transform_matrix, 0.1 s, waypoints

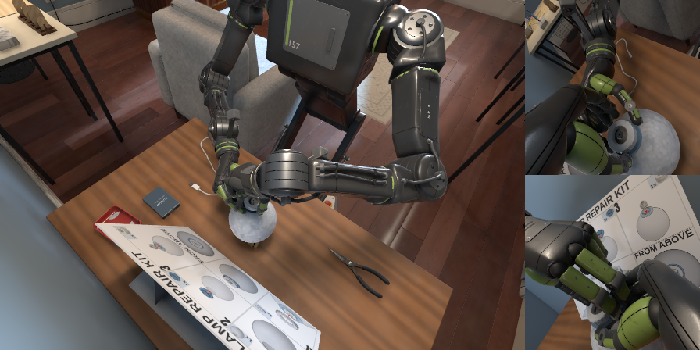R 474 96 145, 10 96 -25, 99 -9 6, 28, tips 14 17 124, 14 74 125, 6 45 63, -10 43 56, -22 42 51. L 476 103 163, 8 4 -100, 30 95 6, 50, tips 16 -13 125, 23 -78 126, 6 -78 125, -10 -40 61, -22 -40 55. Base. Camera 737 298 699, -50 -33 -80, -60 80 5
right matrix: -0.038 0.994 0.100 0.474 0.257 -0.087 0.963 0.096 0.966 0.062 -0.252 0.145; gripper: 0.028; thumb: 0.014 0.017 0.124; index: 0.014 0.074 0.125; middle: 0.006 0.045 0.063; ring: -0.010 0.043 0.056; little: -0.022 0.042 0.051
left matrix: -0.951 0.299 0.084 0.476 0.302 0.952 0.037 0.103 -0.069 0.061 -0.996 0.163; gripper: 0.050; thumb: 0.016 -0.013 0.125; index: 0.023 -0.078 0.126; middle: 0.006 -0.078 0.125; ring: -0.010 -0.040 0.061; little: -0.022 -0.040 0.055
base: 0.000 0.000 0.000

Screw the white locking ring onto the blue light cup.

right matrix: -0.034 0.994 0.100 0.474 0.261 -0.088 0.961 0.097 0.965 0.059 -0.256 0.145; gripper: 0.012; thumb: 0.015 0.038 0.120; index: 0.017 0.054 0.121; middle: 0.007 0.044 0.063; ring: -0.011 0.043 0.056; little: -0.021 0.042 0.051
left matrix: -0.951 0.299 0.083 0.475 0.302 0.952 0.038 0.103 -0.068 0.061 -0.996 0.165; gripper: 0.048; thumb: 0.015 -0.015 0.125; index: 0.023 -0.079 0.126; ring: -0.010 -0.040 0.064; little: -0.021 -0.039 0.059
